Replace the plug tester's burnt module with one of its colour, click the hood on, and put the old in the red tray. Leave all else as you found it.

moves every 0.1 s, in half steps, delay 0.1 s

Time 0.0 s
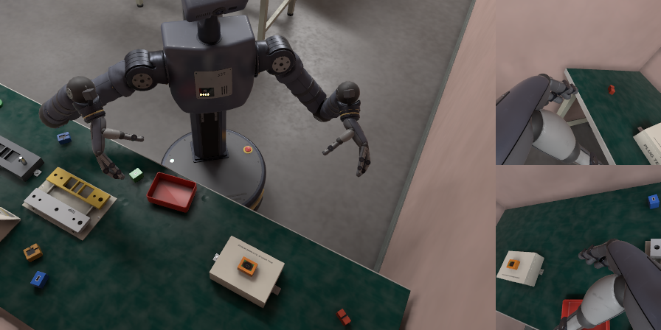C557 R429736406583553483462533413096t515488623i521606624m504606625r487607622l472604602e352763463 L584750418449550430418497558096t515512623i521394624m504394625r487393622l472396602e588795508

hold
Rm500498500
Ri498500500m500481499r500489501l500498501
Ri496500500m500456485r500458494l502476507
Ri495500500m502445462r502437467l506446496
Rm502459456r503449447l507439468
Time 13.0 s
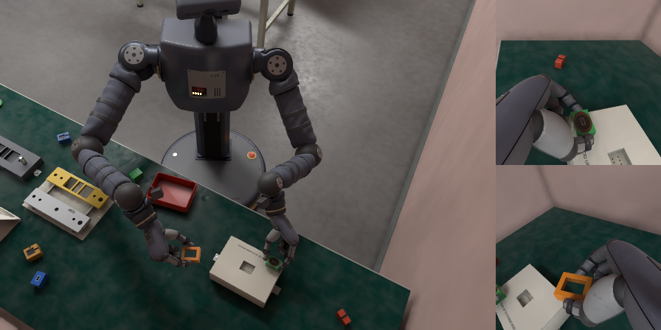C557 R474759345577564498498500400018t515524624i515569625m506545562r490542556l478541551e388760426 L533777348467571437411500546020t515477624i516430625m506455563r490458556l478458551e566786447

L500500500t500502500i500498500
Lt500503500i500497500
Lt500504500i500496500
Lt500509500i500491500m500501505r500500503l501501503
Lm500500506r500501504
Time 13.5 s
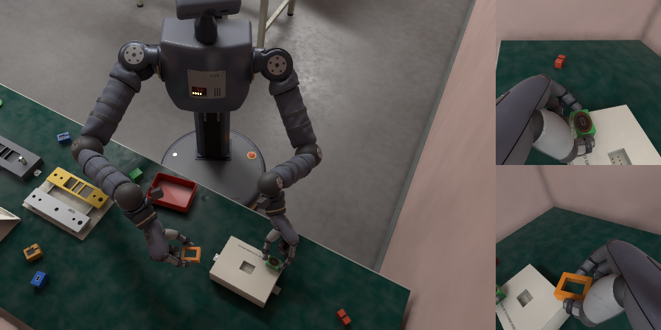C557 R474759345577564498498500400018t515524624i515569625m506545562r490542556l478541551e388760426 L533778348467571437411500546026t515482624i515425625m506456564r490458557l478459552e566786447

L500496500t500505500m500500506
L497480501m500500506r500502504l501502503
L494466504l501502503
L476466517499504497500m500500503r500501503
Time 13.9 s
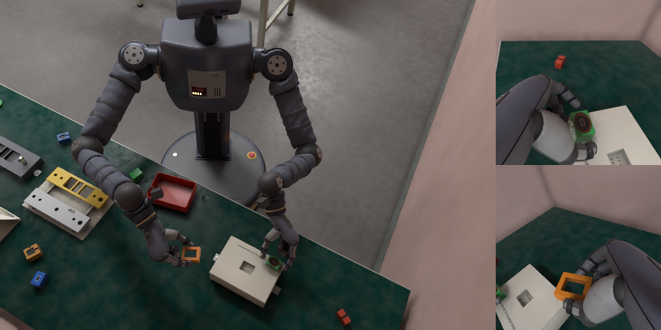C557 R474759345577564498498500400018t515524624i515569625m506545562r490542556l478541551e388760426 L533775348467571437411500546036t515488624i515418625m506457572r490460562l479461556e566784445

L457474530499510497500r500500502l500500502
L441490541501520498500e498504504
L434502546501528498500r500499501l500499501e505510513
L434508546501534498500r500499501l500499501e508512517
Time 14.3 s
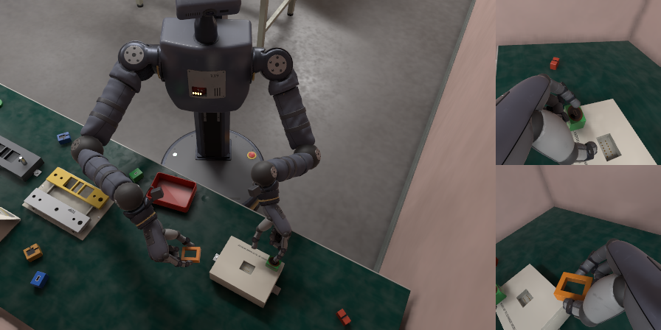C557 R474759345577564498498500400018t515524624i515569625m506545562r490542556l478541551e388760426 L523771355462571441417501555036t515488624i515418625m506457574r490461565l479462558e565785446

L435510544501538498500r500499501e508512517
L437510545501538498500e508510515
L437508543500536500500e507510514
L436508542500536500500e504508511
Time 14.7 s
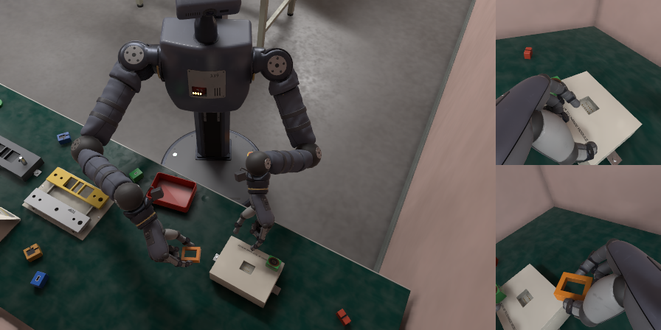C557 R474760345577564498498500400018t515524624i515569625m506545562r490542556l478541551e388760426 L509773365449572453434502575036t515488624i515418625m506457574r490460566l478461559e566788449

L435508544501538498500
L435508544501538498500
L436510542501538498500
L433510543501538498500
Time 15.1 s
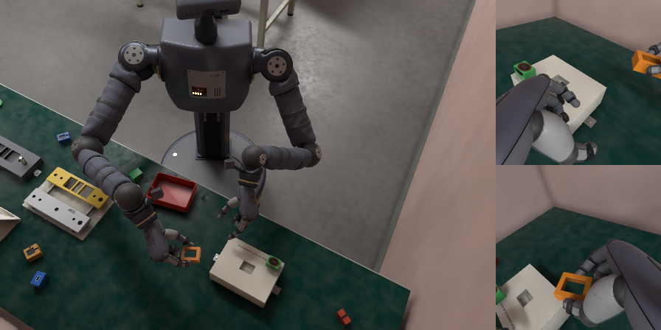C557 R474759345577564498498500400018t515524624i515569625m506545562r490542556l478541551e388760426 L494775375439573469457502590036t515488624i515418625m506457574r490460566l478461559e566789450

L433508543501536498500
L434508542501536498500
L436508542501538498500
L436508542501538498500e491496491
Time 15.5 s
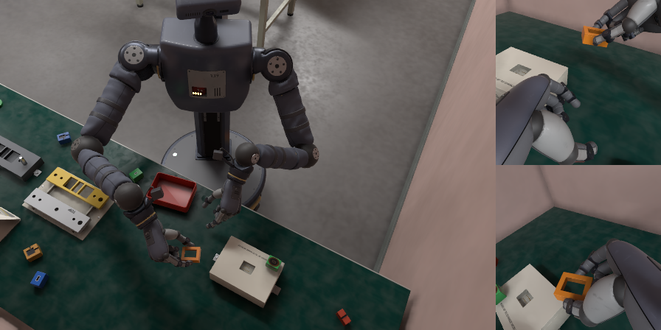C557 R474759345577564498498500400018t515524624i515569625m506545562r490542556l478541551e388760426 L480777384434574487483502598036t515488624i515418625m506457574r490460566l478461559e564789449

L433510543501536498500e486494487
L431508543500536500500
L433508543500538500500
L434508542501538498500
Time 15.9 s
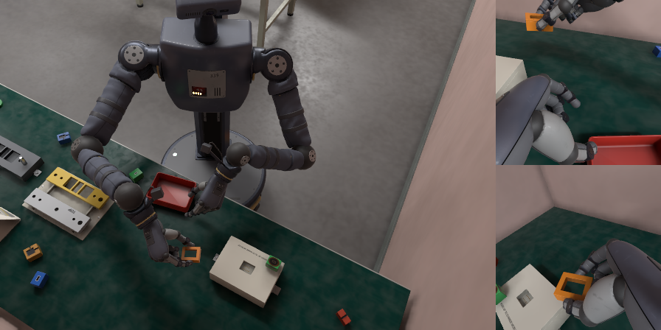C557 R474759345577564498498500400018t515524624i515569625m506545562r490542556l478541551e388760426 L465779394434575505510502599036t515488624i515418625m506457574r490460566l478461559e560789446

L434508542501536498500
L431508543501536498500
L430508544499536497500
L431510543499536497500
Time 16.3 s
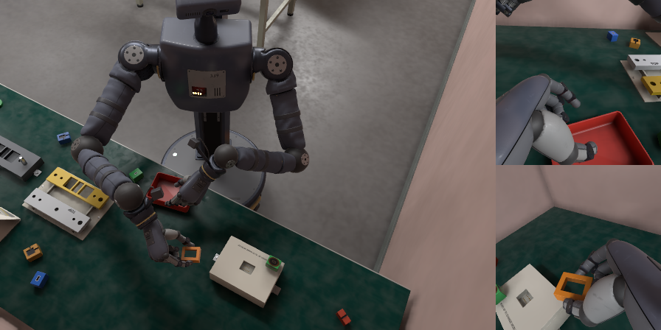C557 R474759345577564498498500400018t515524624i515569625m506545562r490542556l478541551e388760426 L451781404439576523537501593036t515488624i515418625m506457574r490460566l478461559e552787442

R500500500500498500500 L433510543501536498500
L433508543501536498500
L433508543501534498500
L434508542500528500500
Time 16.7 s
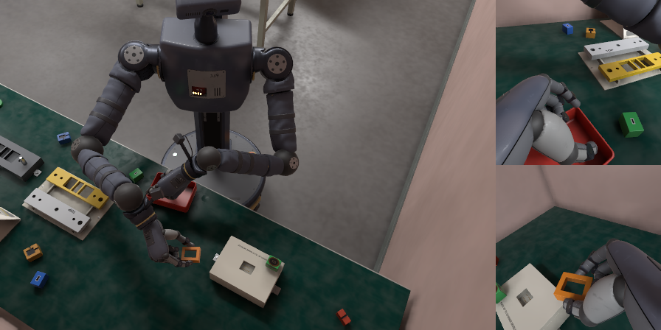C557 R474760345577564499499500400018t515524624i515569625m506545562r490542556l478541551e388760426 L436783414449577538560500580036t515488624i515418625m506457574r490460566l478461559e541785438

L440510538500522500500
L451514532500512500500
L464516525500506500500
L480512515
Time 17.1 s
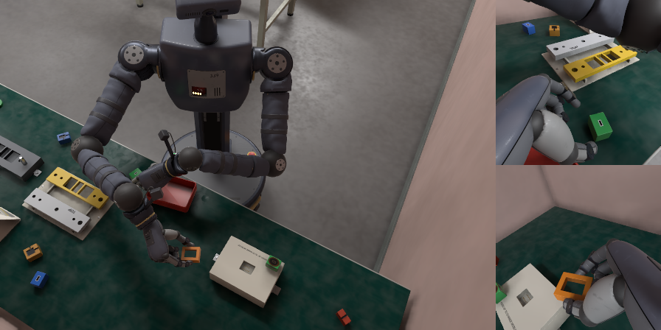C557 R474759345577564499499500400018t515524624i515569625m506545562r490542556l478541551e388760426 L424786422455577545571500571036t515488624i515418625m506457574r490460566l478461559e533786437

hold
hold
hold
hold
L509484491
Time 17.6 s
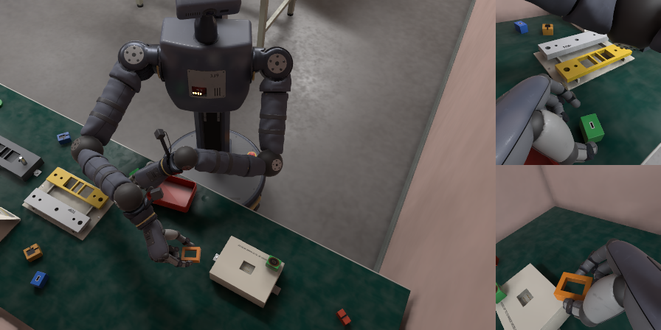C557 R474759345577564499499500400018t515524624i515569625m506545562r490542556l478541551e388760426 L423787423455577546571500570036t515488624i515418625m506457574r490460566l478461559e532786438

L518468480
L526454473
L530448470
L529450472
